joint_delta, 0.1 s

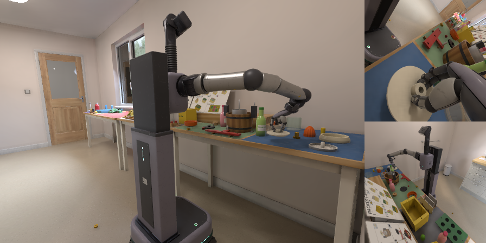R joints 109 81 51 63 -44 -89 -116, 382 -462 803, 0 0 -100, -1 100 0, 18, tips 13 22 104, 20 54 105, 5 52 105, -9 35 48. Torso joints 679. Base. Camera -587 -796 998, 66 74 -15, 74 -67 -3

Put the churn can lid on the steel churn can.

R605523538522441404584485t501514497i499493498m501493497r500501499 B500500500
